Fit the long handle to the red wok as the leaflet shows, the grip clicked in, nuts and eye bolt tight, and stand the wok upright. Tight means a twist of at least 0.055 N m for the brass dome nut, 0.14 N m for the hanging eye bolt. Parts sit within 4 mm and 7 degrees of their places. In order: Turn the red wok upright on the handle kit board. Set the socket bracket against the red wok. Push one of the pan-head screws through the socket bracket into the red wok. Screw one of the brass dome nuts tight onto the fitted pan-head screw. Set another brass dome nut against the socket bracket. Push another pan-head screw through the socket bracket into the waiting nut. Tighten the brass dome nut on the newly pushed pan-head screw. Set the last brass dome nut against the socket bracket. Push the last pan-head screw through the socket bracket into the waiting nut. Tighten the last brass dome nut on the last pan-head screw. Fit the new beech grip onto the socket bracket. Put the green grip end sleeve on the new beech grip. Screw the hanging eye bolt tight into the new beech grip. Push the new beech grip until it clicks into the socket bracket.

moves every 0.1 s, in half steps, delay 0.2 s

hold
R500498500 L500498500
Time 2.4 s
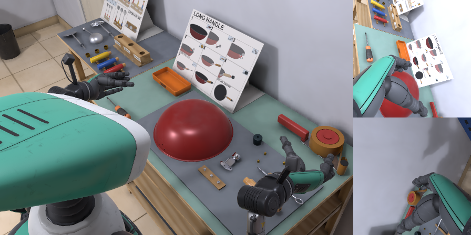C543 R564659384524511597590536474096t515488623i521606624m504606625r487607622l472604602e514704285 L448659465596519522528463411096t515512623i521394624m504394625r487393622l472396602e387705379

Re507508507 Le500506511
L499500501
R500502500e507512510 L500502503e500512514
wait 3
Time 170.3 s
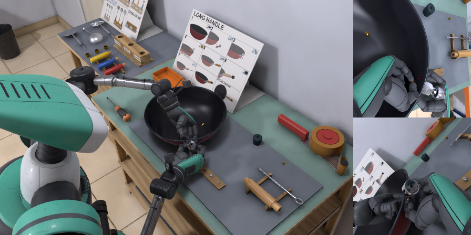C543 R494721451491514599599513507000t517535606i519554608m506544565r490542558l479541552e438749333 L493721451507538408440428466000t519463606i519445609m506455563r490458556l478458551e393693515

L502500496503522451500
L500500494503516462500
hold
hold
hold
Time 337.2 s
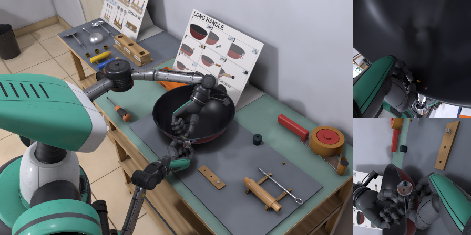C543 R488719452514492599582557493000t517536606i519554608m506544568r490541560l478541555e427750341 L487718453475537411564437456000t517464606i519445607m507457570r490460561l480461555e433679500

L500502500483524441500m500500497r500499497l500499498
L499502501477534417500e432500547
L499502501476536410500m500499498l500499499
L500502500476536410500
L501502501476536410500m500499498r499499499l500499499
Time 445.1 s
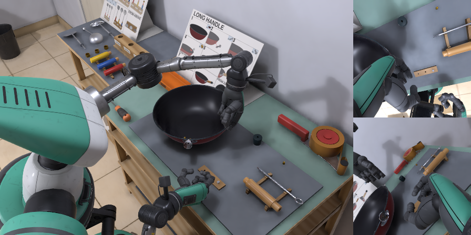C543 R498711413505527596599512491008t518531606i518563608m506544574r490540566l479539559e441736300 L523695439450559436468419451008t518470607i518436608m506456574r490460566l478461559e460664483

R520510509457466461500 L550522494514522474500
R520510509459466462500 L550524494514522474500
R518510508459468462500 L550526494515522472500
R515510508459468462500 L548528496515522472500
R515510510459468462500e545444510 L547530494514524474500
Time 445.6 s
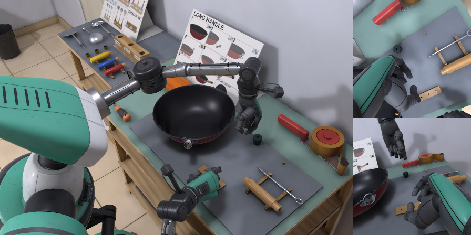C543 R504716414494565576594477526008t518531606i518563608m506544574r490540566l479539559e460717294 L538702439455578456438438452008t518470607i518436608m506456574r490460566l478461559e465664475

R515510510457468461500 L547532494514524474500
R515512510457468461500 L548534496514522474500
R512512510457468463500 L547534494514522474500
R512512510457468463500 L547536494514522474500
R512514510459466462500 L547540494514522474500
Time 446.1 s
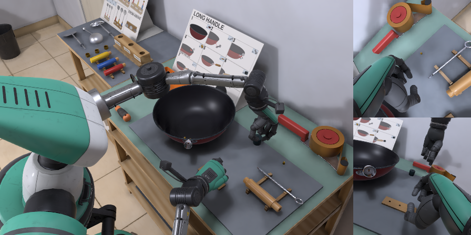C543 R508719415503588548572466560008t518531606i518563608m506544574r490540566l479539559e468707297 L550710438466590474418458460008t518470607i518436608m506456574r490460566l478461559e467667472

R511514512459466462500 L548540496514522474500
R512514510457468461500 L545542496514524474500
R512516510457468461500 L545542496514524474500
R512516510459468462500 L545544496514522474500
R511516509463470464500e517466530 L543540496512522475500
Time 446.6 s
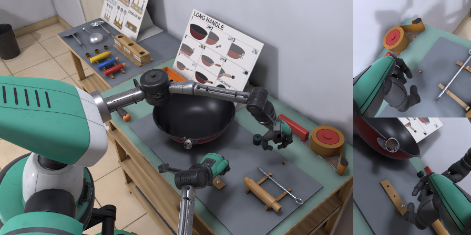C543 R513724417526596514539476589008t518531606i518563608m506544574r490540566l479539559e476697306 L563720438484598491405482476008t518470607i518436608m506456574r490460566l478461559e469672469

R507510504477482478500 L527526497506514483500
R501502501492494491500 L510510499
hold
hold
L500508500500522500500
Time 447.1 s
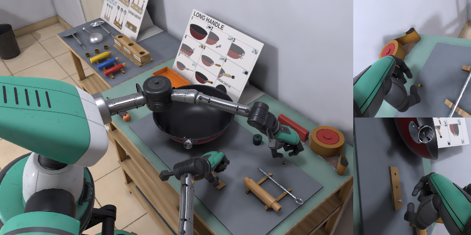C543 R516727418547588497516495599008t518531606i518563608m506544574r490540566l479539559e480691312 L573729437499600500401499489008t518470607i518436608m506456574r490460566l478461559e469677468

L501518499500544500500
L501520501501550499500
L501520501500548497500
L500522500499536499500
L501524499500522500500
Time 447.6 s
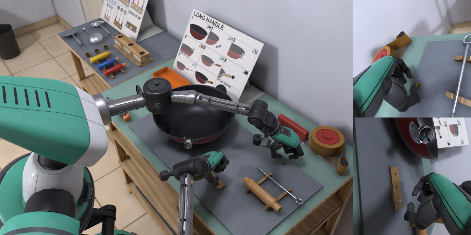C543 R516727418547588497516495599008t518531606i518563608m506544574r490540566l479539559e480691312 L573732437500600500401500514008t518470607i518436608m506456574r490460566l478461559e469680469

L500524500500510500500e503506492
L500522500
L499514501
hold
hold
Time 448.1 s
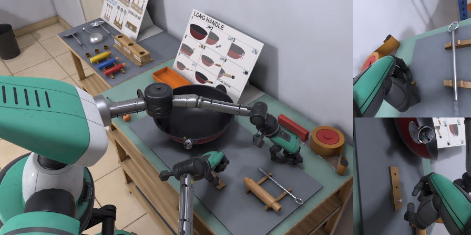C543 R516727418547588497516495599008t518531606i518563608m506544574r490540566l479539559e480691312 L573738437500600500405500533008t518470607i518436608m506456574r490460566l478461559e469684467

hold
hold
hold
L500496500
hold
hold
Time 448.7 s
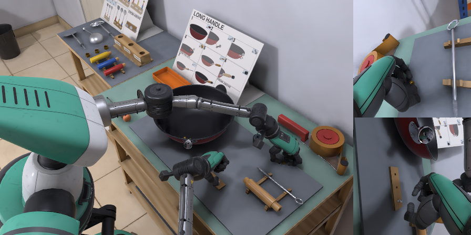C543 R516727418547588497516495599008t518531606i518563608m506544574r490540566l479539559e480691312 L573739437500600500405500532008t518470607i518436608m506456574r490460566l478461559e469684467

hold
Lt499495500i500505500
hold
Lt500496500i501505500
Li501505500
Lt500499500i500505500
